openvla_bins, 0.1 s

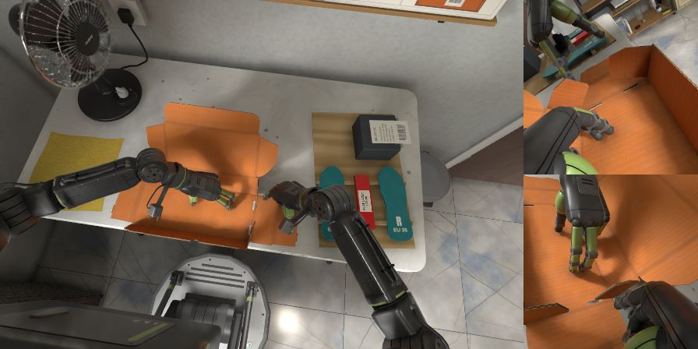R 44 103 757, -13 58 80, -59 -70 41, 70, tips 15 -12 123, 15 104 124, 6 43 75, -10 40 66, -22 39 60. L -146 86 813, 2 47 88, -100 -2 4, 95, tips 12 9 124, 24 -99 125, 6 -102 125, -10 -41 63, -22 -39 57. Base. Camera 809, 1 -35 -94

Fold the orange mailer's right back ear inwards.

124 132 123 134 122 115 170 128 128 128 128 127 128 128 128 128 128 128 128 128 128 128 124 139 123 137 128 132 248 128 129 128 128 126 128 129 126 128 128 128 129 128 128 129 128 128 128
